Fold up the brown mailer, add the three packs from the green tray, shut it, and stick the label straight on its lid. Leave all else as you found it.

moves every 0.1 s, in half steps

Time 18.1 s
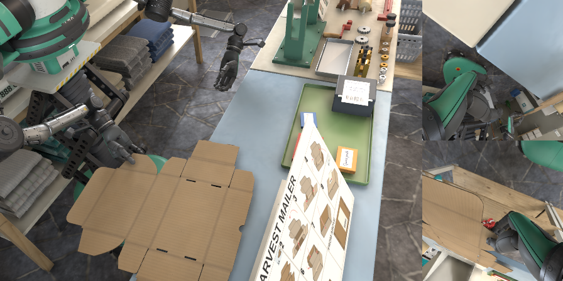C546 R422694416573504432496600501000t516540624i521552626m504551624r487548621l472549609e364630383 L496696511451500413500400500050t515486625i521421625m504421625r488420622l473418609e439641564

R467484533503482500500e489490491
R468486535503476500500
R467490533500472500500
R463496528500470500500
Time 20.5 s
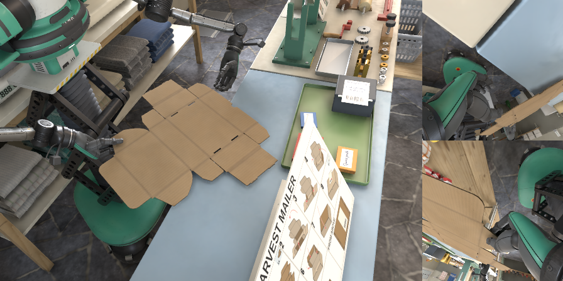C546 R413689431594502533497600501000t516540624i521552626m503551624r487549622l472549609e326605375 L496696511451500413500400500050t515486625i521421625m504421625r488420622l473418609e439642564

R533520481500474497500
R535524480500476497500
R531524481500480497500
R525524480499484498500
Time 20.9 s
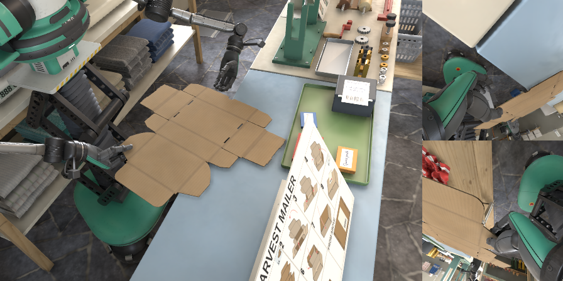C546 R420694428587500550499600501000t516540624i521552626m503551624r487549622l472549609e330608374 L496696511451500413500400500050t515486625i521421625m504421625r488420622l473418609e439642564

R522524482499488498500
R513514491499492498500
hold
R498500501501500502500
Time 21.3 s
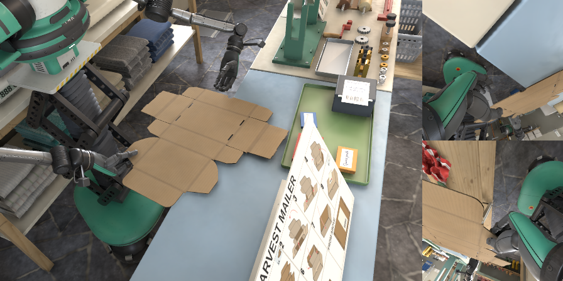C546 R423697425583500555500600500000t516540624i521552626m503551624r487549622l472549609e334609374 L496696511451500413500400500050t515486625i521421625m504421625r488420622l473418609e439642564

hold
hold
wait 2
R502498503
Rt502535481
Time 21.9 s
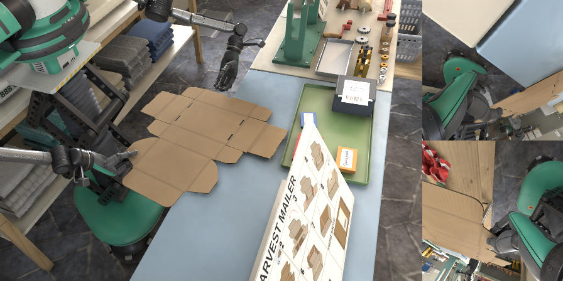C546 R423697425584500555500600500000t515540624i521552626m503551624r487549622l472549609e334609374 L496696511451500413500400500050t515486625i521421625m504421625r488420622l473418609e439642564

hold
R500500503
hold
hold
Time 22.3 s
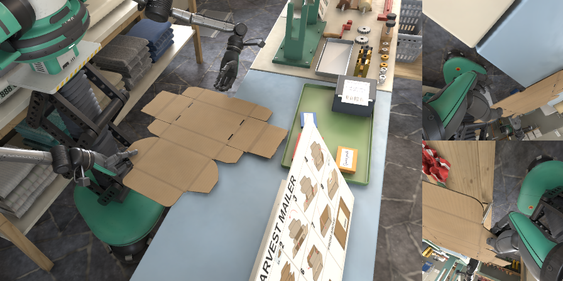C546 R423697426583500555500600500000t515540624i521552626m503551624r487549622l472549609e334609374 L496696511451500413500400500050t515486625i521421625m504421625r488420622l473418609e439642564

L492500474499502498500t500495500i500505500m500505500r500505500l500505500
L483500448498502497500t500490499i500504500m500502500
L478500440498502494500t500498500i500501500r500502500l500501500
L479500446t500496499i500502500m500502500r500502500l500501500
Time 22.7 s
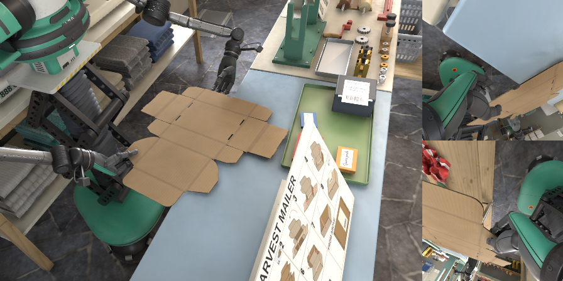C546 R423697426583500555500600500000t515540624i521552626m503551624r487549622l472549609e334609374 L492696501450501414496400501042t515480624i521424625m504423625r488424622l473421609e436645563

L481500455498500497500t501486497i500509499m500506499l500501500
L483500465t500498500i500501500m500501500
L490500482t499504501i500499500m500500501
Lm500498501
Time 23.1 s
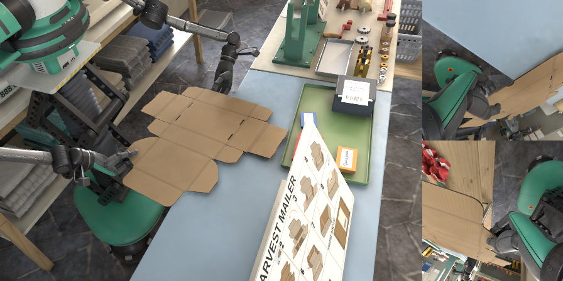C546 R423697426583500555500600500000t515540624i521552626m503551624r487549622l472549609e334609374 L490696495450500414496400502037t515478624i521426625m504425626r488425622l473423609e434648563

hold
Lt500502500
Lt500497500i500502500m500504500r500503500l500503500
Lt500494500i500504500m500506500r500505500l500505500
Li500504500r500505500
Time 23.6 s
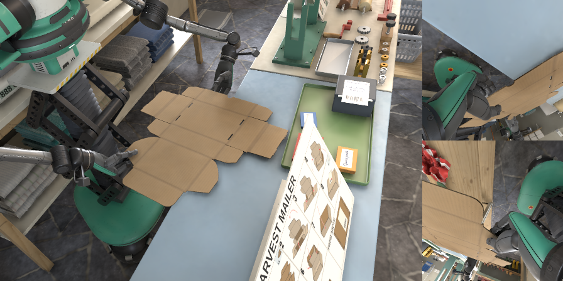C546 R423697426583500555500600500000t515540624i521552626m503551624r487549622l472549609e334609374 L490696495450500414496400502034t515478624i521428625m504429626r488428622l473425609e434648563

Lt500495500i500504500m500506499r500505500l500505500
Lt500496500i500504500m500506500r500505500l500505500
Lt500496500i500504500m500505500r500505500l500505500
Lt500496500i500504500m500505500r500505500l500505500
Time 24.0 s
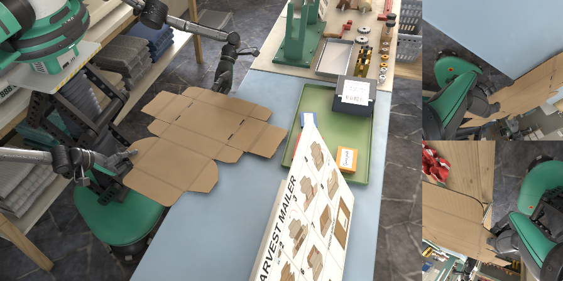C546 R423697426583500555500600500000t515540624i521552626m503551624r487549622l472549609e334609374 L490696495450500414496400502023t515472625i521433625m504436626r488434622l473431609e434648563

Rt501535482i498476488 Lt500496500i500504500m500506500r500505500l500505500
Lt500496500i500504500m500505500r500505500l500505500
Lt500495500i500504500m500505500r500505500l500505500
Lt500495500i500504500m500506500r500505500l500505500
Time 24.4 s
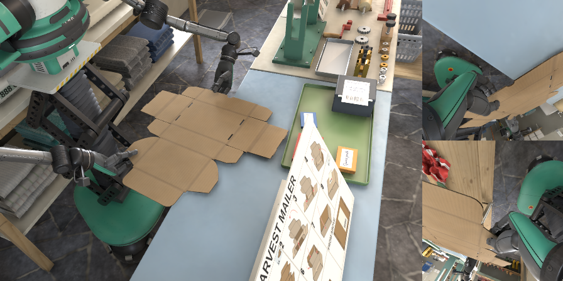C546 R423697426584500555500600500000t515539625i521551626m503551624r487549622l472549609e334609374 L490696495450500414496400502012t515467625i521438625m504442626r488440622l473438609e434648563

Lt500495500i500504500m500506500r500505500l500505500
Lt500495500i500504500m500506499r500505500l500505500
Lt500495500i500505500r500505500l500505500
Lt500498500i500505500m500501499r500504500l500505500
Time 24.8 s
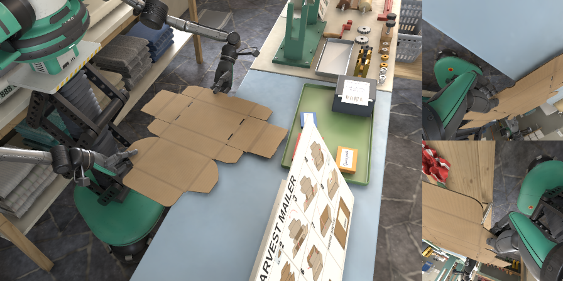C546 R423697426584500555500600500000t515539625i521551626m503551624r487549622l472549609e334609374 L490696495450500414496400502002t515462625i521443625m504447626r488446622l473444609e434648563

Lt500500499i500505500
Li500505500r500501499
Lt501490497i500503499m500503499r500502499l500503500
Lt502476492i499508496m500506498r500503499
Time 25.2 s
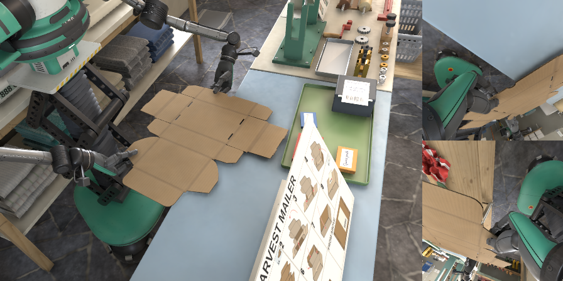C546 R423697426584500555500600500000t515539625i521551626m503551624r487549622l472549609e334609374 L490696495450500414496400502001t515463624i521447626m504447625r488448622l473447609e434648563

Lt504465483i499514492m501509495r501504498
Lt505464481i499517491m501511494r501506498l501503499
Lr501506497
hold
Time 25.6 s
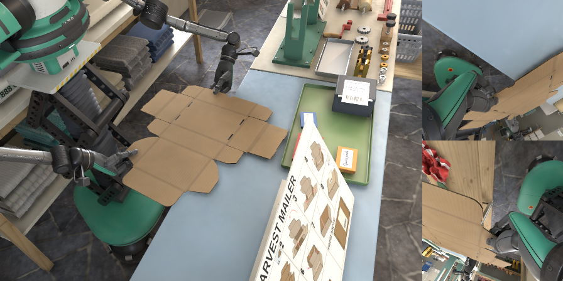C546 R423697426583500555500600500000t515539625i521551626m503551624r487550622l472549609e334609374 L490696495450500414495400502000t515459624i518447624m504447625r487448622l472449610e434648563

hold
Rt500519492i499488495m501496498r501498499
Rt500501500i500499500m500499500r500499500
Rt500499500i500501500m500501500r500501500l500501500
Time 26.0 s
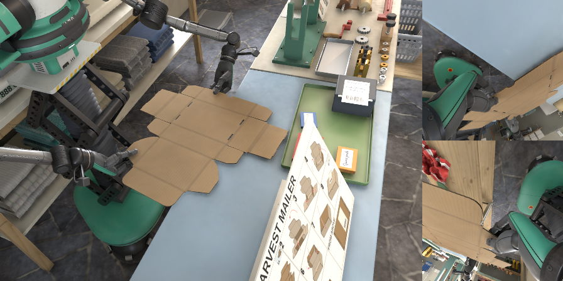C546 R423697426583500555500600500000t515538625i522551626m503551625r487550622l472549609e334609374 L490696495450500414495400503000t515459624i517447624m504447625r487448622l472449610e433648563

Rt500499500i500502500m500502500r500501500l500502500
Rt500500499i500503500m500503500r500503500l500503500
Rt500500499i500507501m500503500r500503500l500504500
Rt500495499i500513500m500508500r500511500l500510500
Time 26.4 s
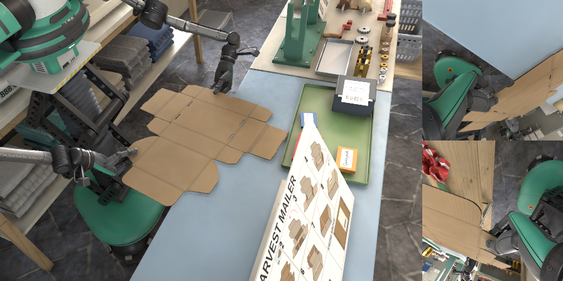C546 R423697426583500555500600500003t515534625i521551626m503554625r487553622l473552609e334609374 L490696495450500414495400502000t515459624i517447624m504448625r487448621l472449609e433648563

Rt500489498i500520499m500513500r500515499l499514500
Rt500483498i500519498m501516500r500519500l500519500 Lt504466482r501504498
Rt500487500i500514500m501514501r500512500l498516500
Rt500494501r500508500l500511500
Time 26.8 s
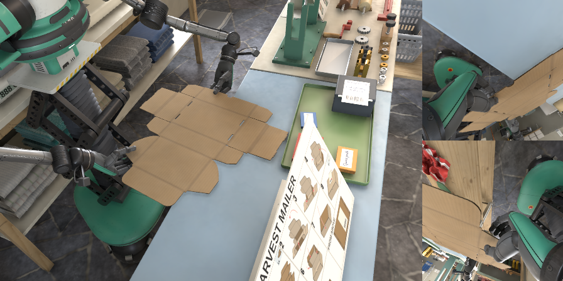C546 R423697426583500555500600500037t515520623i521572625m504570625r487572622l472571609e334609374 L490696495450500414495400502000t515459624i517447624m504448625r488448621l472449609e433648563

Ri500502500l501506500
hold
Rt500501500l501501500
R499500498
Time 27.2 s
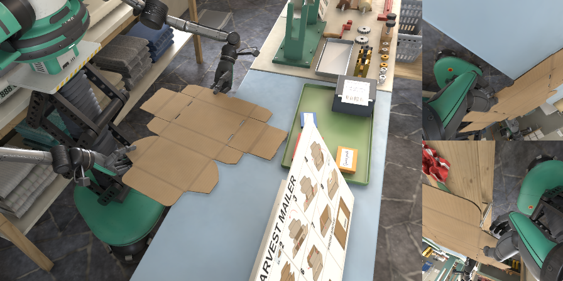C546 R423697426583500555500600500040t515519624i521574625m504574625r487575622l473577609e334609374 L490696495450500414495400502000t515459624i517447624m504448625r488448621l472449609e433648563

R496500498
R491498494
R485498489
R476500483
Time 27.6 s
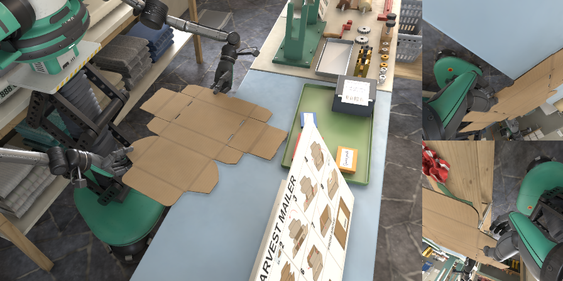C546 R420697424583500555500600500040t515519624i521574625m504574625r487575622l473577609e333608374 L490696495450500414495400502000t515459624i517447624m504448625r488448621l472449609e433648563

R468500479
R461498476 L497502502499498498500
R456500472 L491508504497494492500t503466482i502518491m501512493l500502499e481508525
R465500478 L484512509495488489500
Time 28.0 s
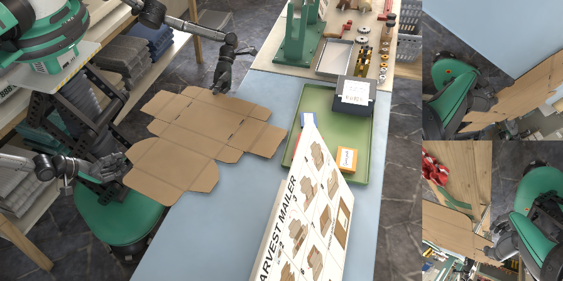C546 R412697418583500555499600500040t515519624i521574625m504574625r487575622l473577609e327604374 L489697495453501412491401504000t515459624i520447625m506448625r488448621l472450609e431649565

L476512512493482490500i501517492r500503499
L469512512493474493500i498513494m498512493
R500500500 L461512510492468496500
L460510509494466499500m497513492
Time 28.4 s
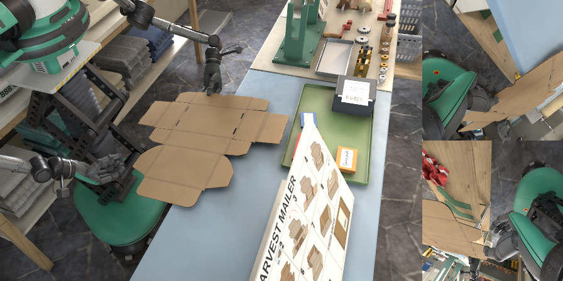C546 R411697418583500555500600500040t515519624i521574625m504574625r487575622l473577609e325603375 L482700497471498404484402507000t516460624i521447625m508448625r487448621l472450609e417654576

L463506504494468502500
L466506500494470502500i499515493m498513493r501504498l501501500
L466508497494470502500m502509495
L474506498495478503500
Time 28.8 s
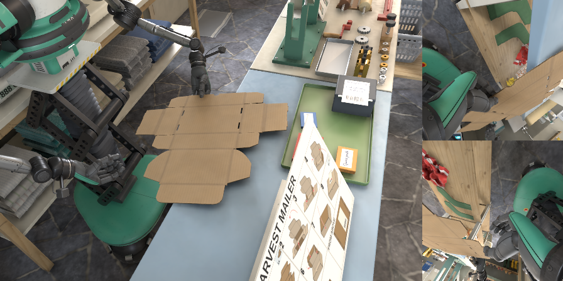C546 R411697418583500555500600500040t515519624i521574625m504574625r487575622l473577609e325603375 L476701497492494400483402507000t514459624i517447624m503448625r487448621l472450609e402657583

L488502501497488502500i502517492m501511494l501502499
hold
hold
hold
hold
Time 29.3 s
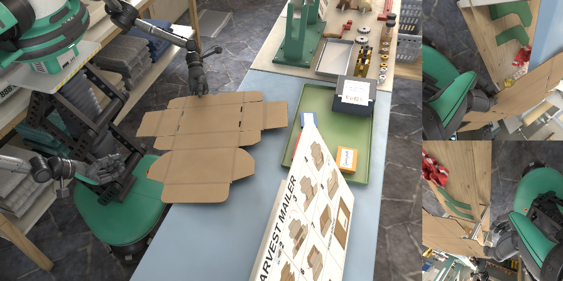C546 R411697418583500555500600500040t515519624i521574625m504574625r487575622l473577609e325603375 L475701497495493400482402508000t514459624i518447624m504448625r487448621l472450609e398657584

hold
R502498499
hold
R500500500
L500500500501500502500
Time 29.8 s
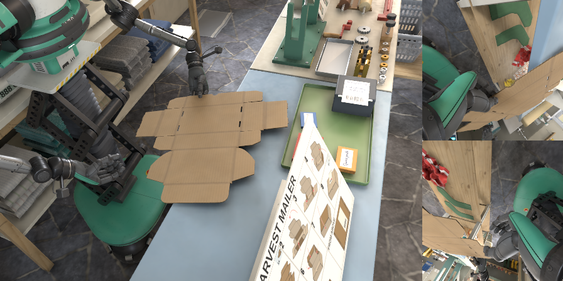C546 R411697418583500555500600500040t515519624i521574625m504574625r487575622l473577609e325603375 L475701497495493400482402508000t514459624i518447624m504448625r487448621l472450609e398657584

Lr501503499l500502499
hold
L502500499e519484521
Le536466538
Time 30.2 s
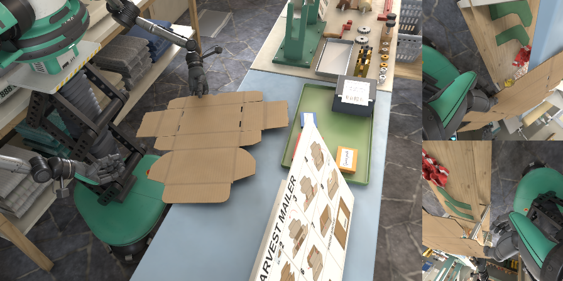C546 R411697418583500555500600500040t515519624i521574625m504574625r487575622l473577609e325603375 L475701496495494400482402507000t514459624i518447624m504448625r488448622l471450609e400656586

L500500500500500503500e542458539
Le541458535
L498502501e541460527
Le540462523
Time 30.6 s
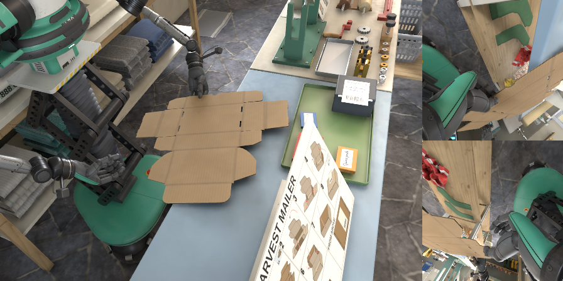C546 R411697418583500555500600500040t515519624i521574625m504574625r487575622l473577609e325603375 L475701496495493400483402508000t514459624i518447624m504448625r488448622l471450609e409647594

Le540462519
R504494499501506502500 L494504502500496503500e525470514
R513482498505520504500 L483506500498488501500e498486514
R518474497506528505500 L475510496496482501500e480498514
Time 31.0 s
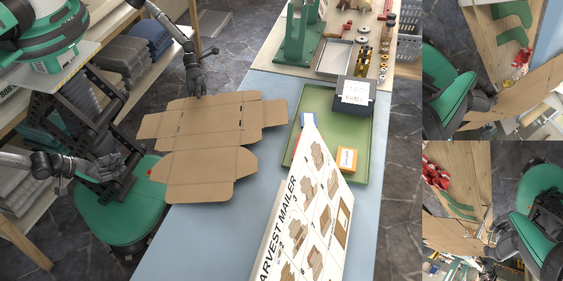C546 R413695417588501547498600503040t515519624i521574625m504574625r487575622l473577609e324603375 L473702496501492400482402508000t514459624i518448624m504448625r488448622l471450609e413641597

R513474498507528507500 L475508493496480501500e478504510
R510474498509528506500 L480506492496480501500e480504507
R509476496509528506500 L479506488495478503500e483504504
R512476496507530507500 L479506483495476503500
